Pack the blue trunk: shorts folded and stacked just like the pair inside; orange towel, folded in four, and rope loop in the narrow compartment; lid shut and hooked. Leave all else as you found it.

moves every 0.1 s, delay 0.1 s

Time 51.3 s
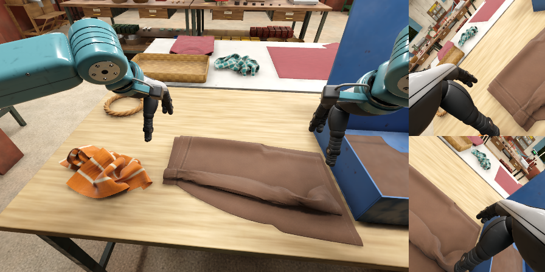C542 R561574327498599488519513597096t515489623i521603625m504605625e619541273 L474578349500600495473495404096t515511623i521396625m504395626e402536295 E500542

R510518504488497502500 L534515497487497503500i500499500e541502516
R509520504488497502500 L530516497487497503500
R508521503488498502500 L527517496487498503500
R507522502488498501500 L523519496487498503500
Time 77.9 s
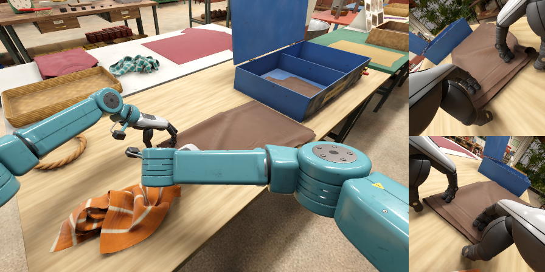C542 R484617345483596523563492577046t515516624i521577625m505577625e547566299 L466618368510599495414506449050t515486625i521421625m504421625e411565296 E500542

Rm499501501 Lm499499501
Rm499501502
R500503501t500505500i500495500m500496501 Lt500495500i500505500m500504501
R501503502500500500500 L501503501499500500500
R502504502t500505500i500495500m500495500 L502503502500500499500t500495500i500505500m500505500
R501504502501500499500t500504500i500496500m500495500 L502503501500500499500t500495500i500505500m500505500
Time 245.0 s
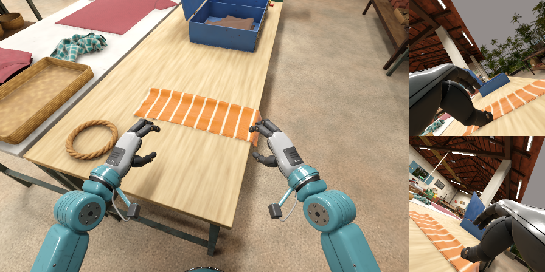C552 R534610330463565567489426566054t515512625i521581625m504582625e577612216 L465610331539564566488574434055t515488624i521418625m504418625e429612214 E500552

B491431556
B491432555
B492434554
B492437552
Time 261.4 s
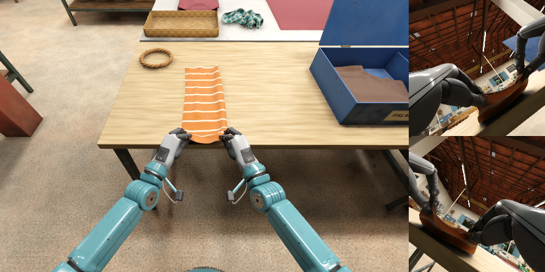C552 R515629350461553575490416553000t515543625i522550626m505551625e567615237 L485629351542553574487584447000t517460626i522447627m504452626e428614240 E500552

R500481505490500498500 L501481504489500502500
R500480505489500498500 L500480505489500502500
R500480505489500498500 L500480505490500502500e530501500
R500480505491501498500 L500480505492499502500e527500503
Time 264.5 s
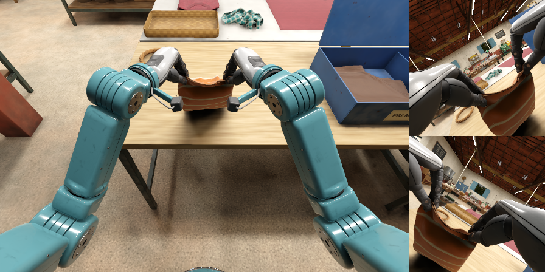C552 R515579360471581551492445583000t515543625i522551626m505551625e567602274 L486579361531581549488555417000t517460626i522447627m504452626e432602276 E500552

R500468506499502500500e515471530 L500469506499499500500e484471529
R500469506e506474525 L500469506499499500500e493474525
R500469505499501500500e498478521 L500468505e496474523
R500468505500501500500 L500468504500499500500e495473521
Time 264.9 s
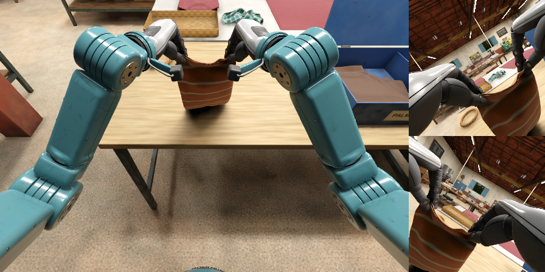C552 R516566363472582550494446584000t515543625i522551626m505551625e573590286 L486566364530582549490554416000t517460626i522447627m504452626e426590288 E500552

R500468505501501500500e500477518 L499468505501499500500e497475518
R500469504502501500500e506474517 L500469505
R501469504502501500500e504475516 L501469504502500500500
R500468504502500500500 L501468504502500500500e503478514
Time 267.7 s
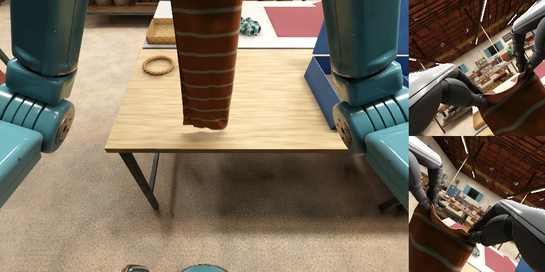C552 R516525372474579556496441581000t515543625i522551626m505551625e567563305 L486525373529579555492559420000t517460626i522447627m504452626e432562307 E500552

R500479500e496479495 L500479500e504479495
R500479500e496479495 L500479501e504479496
R500478500e496479496 L500478501e504479496
R500478501e495479496 L500479500e504479496
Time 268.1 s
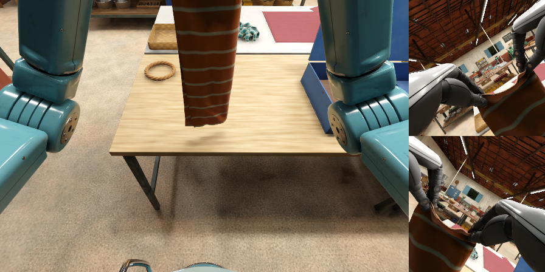C552 R516525375474578556496441580000t515543625i522551626m505551625e565563306 L486525376528579555492559420000t517460626i522447627m504452626e433562307 E500552

R500479501e495479496 L500479500e505479496
R500480501e495480496 L500479501e506480496
R500483500e495483496 L500482501e505482496
R500489500e495488495 L500489501e504488495
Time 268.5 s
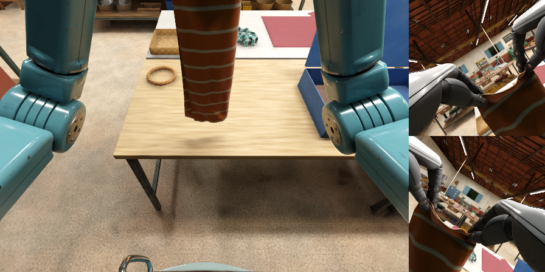C552 R516526377474578556496441581000t515543625i522551626m505551625e563564306 L486526378528579555492559420000t517460626i522447627m504452626e435563307 E500552

R500495501e496495497 Le504496497
hold
hold
hold
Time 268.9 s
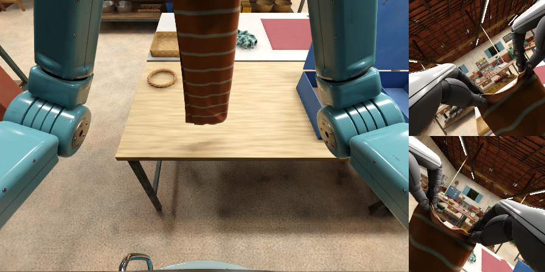C552 R516528378474578556496441581000t515543625i522551626m505551625e562565305 L486528379528579555492559420000t517460626i522447627m504452626e437564307 E500552

hold
hold
hold
hold
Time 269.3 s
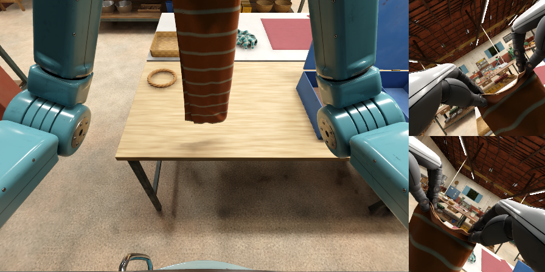C552 R516527378474578556496441580000t515543625i522551626m505551625e562564305 L486528379528579555492559420000t517460626i522447627m504452626e437564307 E500552

hold
hold
hold
hold
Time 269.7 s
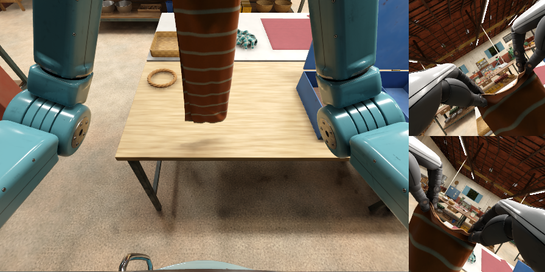C552 R516527378474578556496441580000t515543625i522551626m505551625e562564305 L486528379528579555492559420000t517460626i522447627m504452626e437564307 E500552

hold
hold
hold
hold
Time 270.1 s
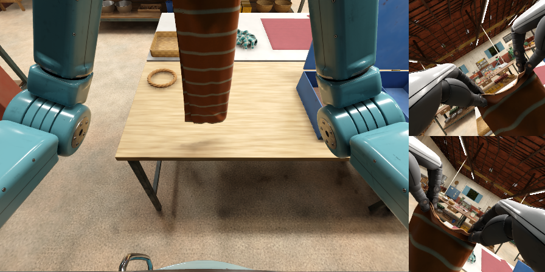C552 R516527378474578556496441580000t515543625i522551626m505551625e562564305 L486528379528579555492559420000t517460626i522447627m504452626e437564307 E500552

hold
hold
hold
hold
B501498500
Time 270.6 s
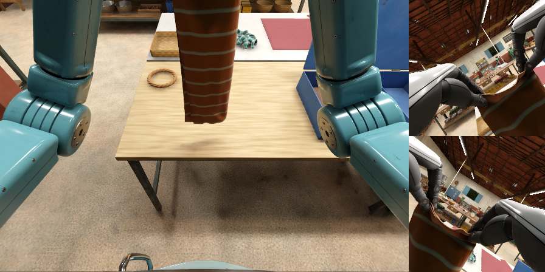C552 R516527378474578556496441580000t515543625i522551626m505551625e562564305 L486528379528579555492559420000t517460626i522447627m504452626e437564307 E500552

B502493500
B503488500
R502500500499500501500 B505484500
R502500500 B506479500
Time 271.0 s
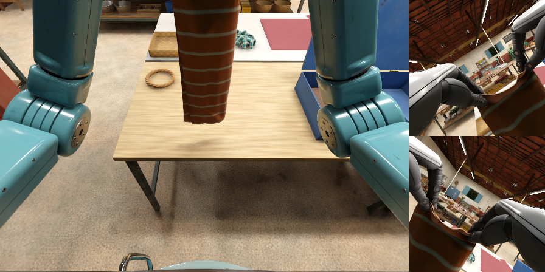C552 R516527378474579556496441581000t515543625i522551626m505551625e561564305 L486528379529579555492559420000t517460626i522447627m504452626e436564307 E500552

B507475500
B508471500
B510467500
B511462500
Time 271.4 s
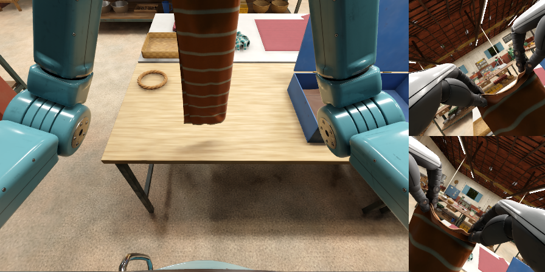C552 R516527378473579556496441581000t515543625i522551626m505551625e560564305 L486528379529578555492559420000t517460626i522447627m504452626e435564306 E500552

B512458500
B513455500
B513452500
B514449500
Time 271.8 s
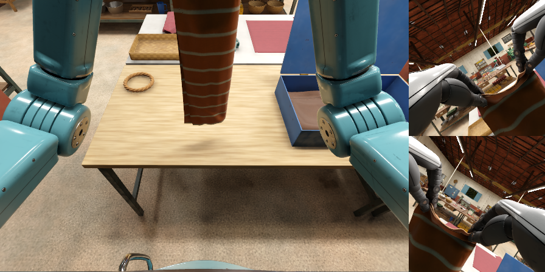C552 R516527378473579556496441581000t515543625i522551626m505551625e559564305 L486528379528579555492559420000t517460626i522447627m504452626e434564306 E500552

B516445500
B517442500
B517440500
B517438499
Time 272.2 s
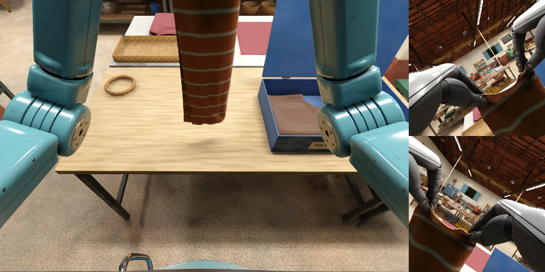C552 R516527378473579556496441581000t515543625i522551626m505551625e558564304 L486528379528579555492559420000t517460626i522447627m504452626e433564306 E500552

B518436499
B519434500
B520432500
B520430500
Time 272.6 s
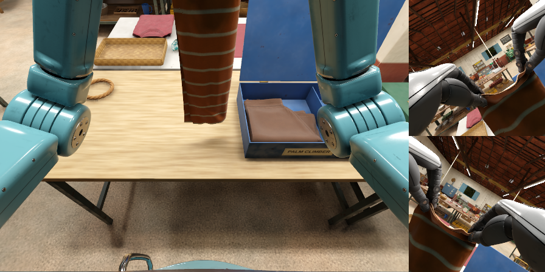C552 R516527378473579556496441581000t515543625i522551626m505551625e558564304 L486528379528578555492559420000t517460626i522447627m504452626e433564306 E500552

B520430500
B520430500
B520429500
B520429500
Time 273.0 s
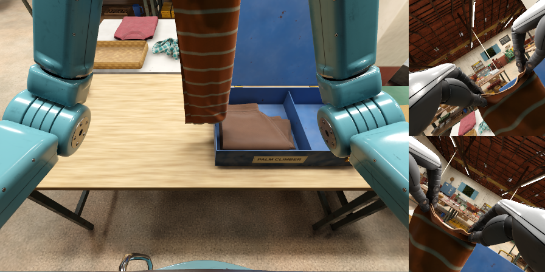C552 R516527378473579556496441581000t515543625i522551626m505551625e557564304 L486528379528579555492559420000t517460626i522447627m504452626e433564306 E500552

B520429500
B520430500
B520431500
B519432500
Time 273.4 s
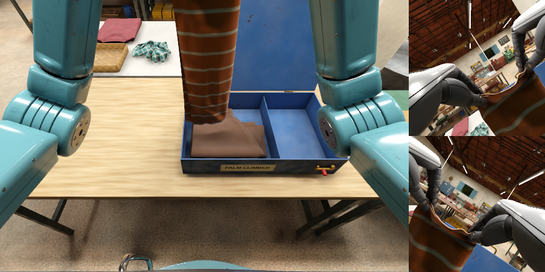C552 R516527378473579556496441581000t515543625i522551626m505551625e557564304 L486528379528579555492559420000t517460626i522447627m504452626e433564306 E500552

B519433500
B519435500
B518437500
B517439500
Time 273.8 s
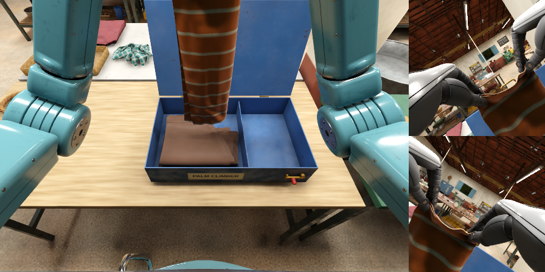C552 R516527378473579556496441581000t515543625i522551626m505551625e558564304 L486528379528579555492559420000t517460626i522447627m504452626e433564306 E500552

B516442500
B516445500
B515448500
B514451500
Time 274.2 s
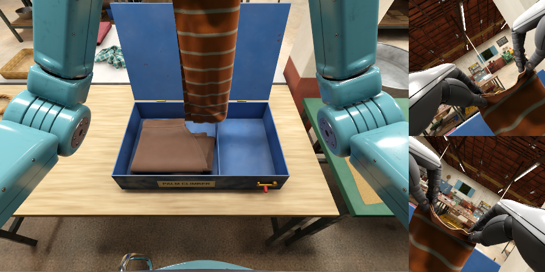C552 R516527378473579556496441581000t515543625i522551626m505551625e558564305 L486528379528579555492559420000t517460626i522447627m504452626e434564306 E500552

B513454500
B512458499
B511462499
B510465500
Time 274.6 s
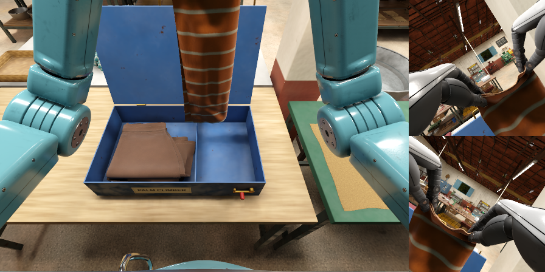C552 R516527378473579556496441581000t515543625i522551626m505551625e559564305 L486528379528579555492559420000t517460626i522447627m504452626e434564306 E500552

B509469501
B507474500
B506479500
B505483500
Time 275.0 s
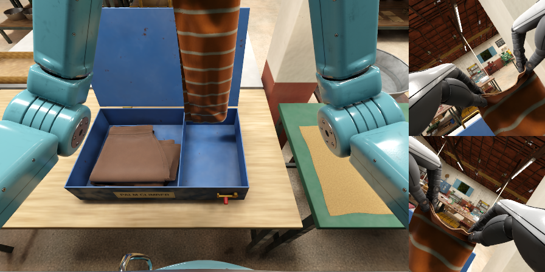C552 R516527378473579556496441581000t515543625i522551626m505551625e560564305 L486528379528579555492559420000t517460626i522447627m504452626e435564306 E500552

B504487500
B502492500
hold
hold
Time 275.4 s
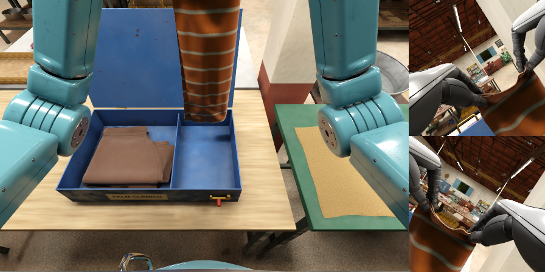C552 R516528378473579556496442581000t515543625i522551626m505551625e561564305 L486528379528579555492559420000t517460626i522447627m504452626e436564307 E500552

hold
hold
hold
hold
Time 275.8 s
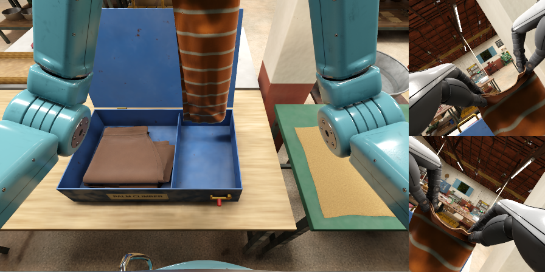C552 R516527378473579556496441581000t515543625i522551626m505551625e561564305 L486528379528579555492559420000t517460626i522447627m504452626e437564307 E500552

hold
hold
hold
hold
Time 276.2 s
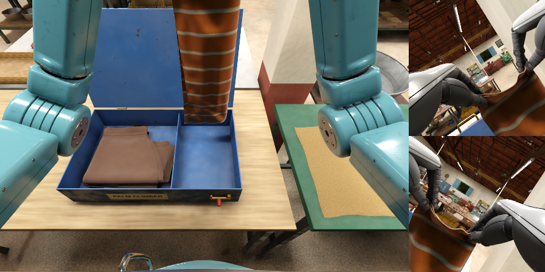C552 R516527378473579556496441581000t515543625i522551626m505551625e561564305 L486528379528579555492559420000t517460626i522447627m504452626e437564307 E500552

hold
hold
hold
hold
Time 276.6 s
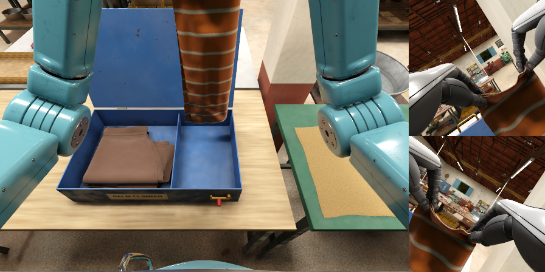C552 R516527378473579556496441581000t515543625i522551626m505551625e561564305 L486528379528579555492559420000t517460626i522447627m504452626e437564307 E500552

hold
hold
hold
hold
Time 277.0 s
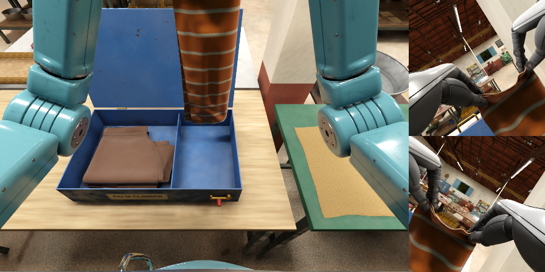C552 R516527378473579556496441581000t515543625i522551626m505551625e561564305 L486528379528579555492559420000t517460626i522447627m504452626e437564307 E500552

hold
hold
hold
hold
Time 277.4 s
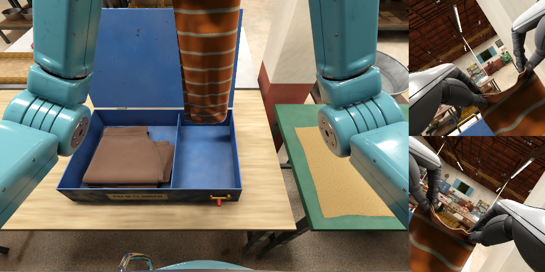C552 R516527378473579556496441581000t515543625i522551626m505551625e561564305 L486528379528579555492559420000t517460626i522447627m504452626e437564307 E500552

hold
hold
hold
hold
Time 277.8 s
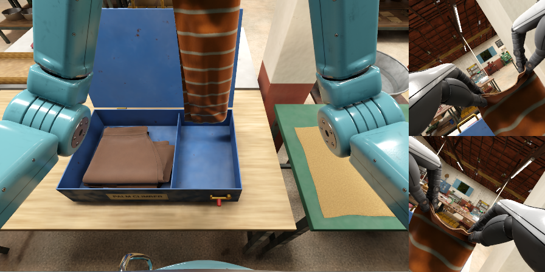C552 R516527378473579556496441581000t515543625i522551626m505551625e561564305 L486528379528579555492559420000t517460626i522447627m504452626e437564307 E500552

hold
hold
hold
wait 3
R500504500e498505500 L500504500e502505500
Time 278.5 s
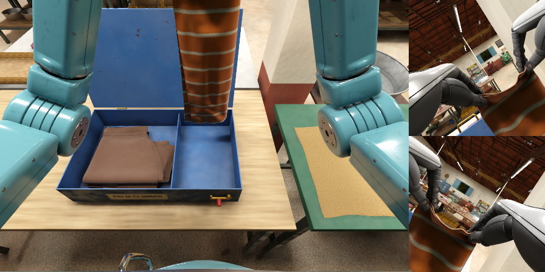C552 R516527378473579556496441581000t515543625i522551626m505551625e561564305 L486528379528579555492559420000t517460626i522447627m504452626e437564307 E500552

R500511501e496513501 L500511501e504513501
R500519501e494521502 L500519501e506521502
R500524501e494526502 L500524501e506527502
R500528501e495530501 L500529501e505530501
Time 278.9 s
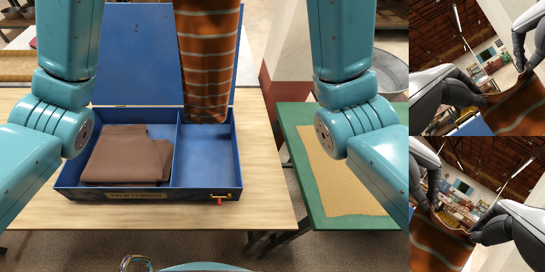C552 R516528377473579556496442581000t515543625i522551626m505551625e560564305 L486528378529579555492559420000t517460626i522447627m504452626e438564306 E500552

R500527500e496529501 L500528500e504529501
R500524500e497525502 L500523500e503525502
R500521500e497522503 L500520500e503522503
R500519500e497521504 L500519500e503521504
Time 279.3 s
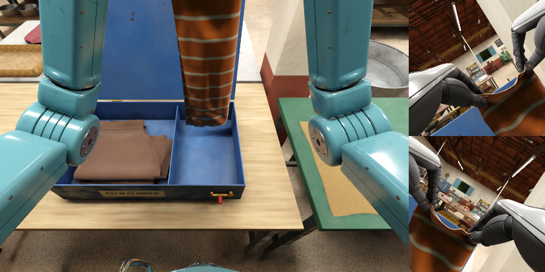C552 R516530375473579556496441581000t515543625i522551626m505551625e558567303 L486530376529579555492559420000t517460626i522447627m504452626e440567304 E500552

R500520500e496523504 L500521500e504523504
R500521500e496523504 L500521500e504523504
R500521500e496523504 L500520500e504523504
R500516499e495520505 L500515499e505519506
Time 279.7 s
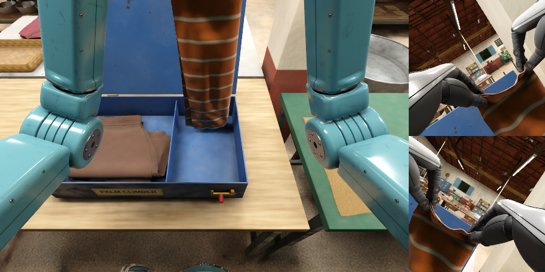C552 R516530373473579556496441581000t515543625i522551626m505551625e557568302 L486530374528579555492559420000t517460626i522447627m504452626e441568303 E500552

R500509498e494513506 L500509498e506513506
Re496505503 L500502499e504505503
R500498499
R500499499
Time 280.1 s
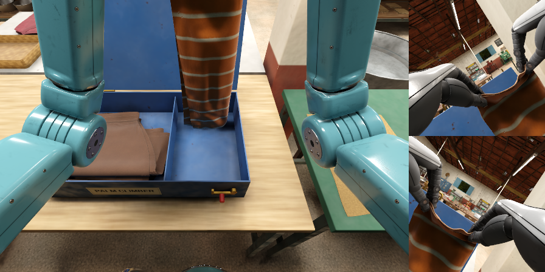C552 R516527371473579556496441581000t515543625i522551626m505551625e555568302 L486527371529578555492559420000t517460626i522447627m504452626e443568304 E500552

hold
hold
L500501500
hold
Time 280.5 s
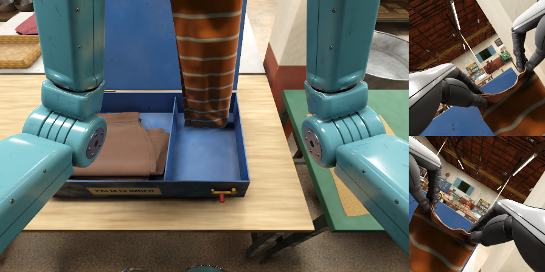C552 R516527371473579556496441581000t515543625i522551626m505551625e555568302 L486527372528579555492559420000t517460626i522447627m504452626e443568304 E500552

hold
hold
hold
hold
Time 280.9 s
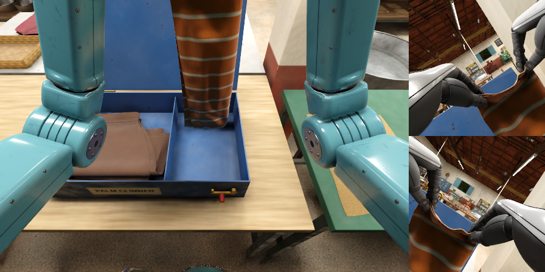C552 R516527371473579556496441581000t515543625i522551626m505551625e555568302 L486527372528579555492559420000t517460626i522447627m504452626e443568304 E500552

hold
hold
hold
hold
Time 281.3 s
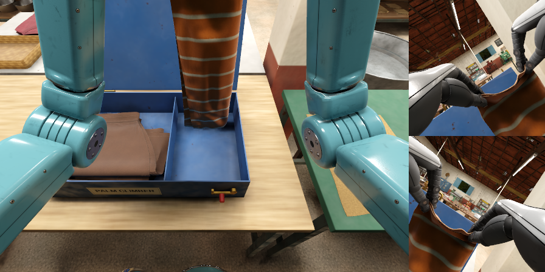C552 R516527371473579556496441581000t515543625i522551626m505551625e555568302 L486527372528579555492559420000t517460626i522447627m504452626e443568304 E500552

hold
hold
hold
hold
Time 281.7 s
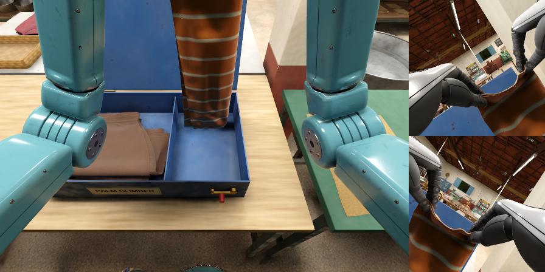C552 R516527371473579556496441581000t515543625i522551626m505551625e555568302 L486527372528579555492559420000t517460626i522447627m504452626e443568304 E500552

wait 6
R500501503 L500501503
R499503507e506498501 L500502506e494498501
R499505509e510498501 L499504508499499500500e490497502
R500507510e510498501 L499507509e490498501
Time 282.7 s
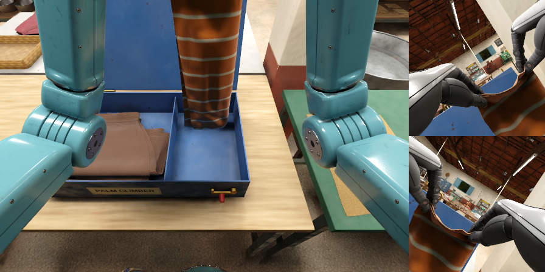C552 R516528372473579556496442581000t515543625i522551626m505551625e556568303 L486528373528578555492559420000t517460626i522447627m504452626e442567304 E500552

R499508508500500499500e508500500 L499508506499499500500e492500500
R499509504e509501500 L499509503e491501500
R498510497499499500500e512502499 L498510498499499500500e487502499
R499511492499500500500e515503498 L498510492e483503498
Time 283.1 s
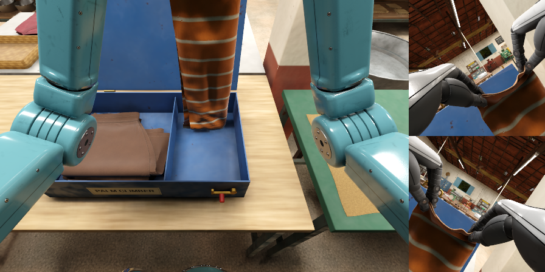C552 R515531375474579555495442581000t515543625i522551626m505551625e560568303 L485531375527579554493558419000t517460626i522447627m504452626e438567304 E500552

R499510489499500500500e516502498 L499509488e482502498
R499509488e517500499 L499510488499500500500e482501498
R499508488498500500500e518498499 L500509488498500500500e482498499
R500508487e517497499 L500508487e483497499
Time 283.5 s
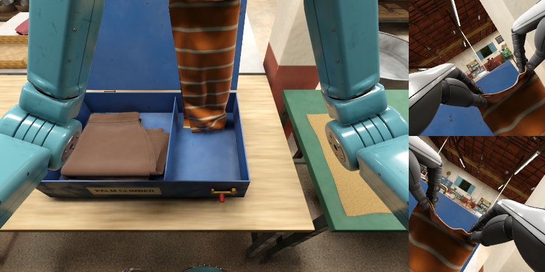C552 R515535371474580554495443582000t515543625i522551626m505551625e567569302 L485535371527580554494557418000t517460626i522447627m504452626e431568303 E500552

R501507487e516498498 L500507487498500500500e489500498
R500507487499500500500e511500497 L500507487e494503497
R500508487498500500500 L500508487e493502497
R500509488 L500508488498500501500e492503498
